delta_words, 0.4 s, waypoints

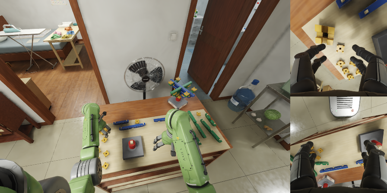R 125 630 252, 0 100 0, -100 0 8, 126, tips 18 -74 147, 18 74 147, -18 74 147, -18 -74 147. L -302 762 407, 0 100 0, 93 0 -38, 68, tips 18 42 147, 18 -42 147, -18 -42 147, -18 42 147. Base. Head 5 45. Camera 1680, 0 70 71, 100 0 0

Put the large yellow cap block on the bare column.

R right 1 tipaway 0 L left 27 down 26 away 47 cw 8 open 1t500500500i500500500m500500500r500500500 B500500500
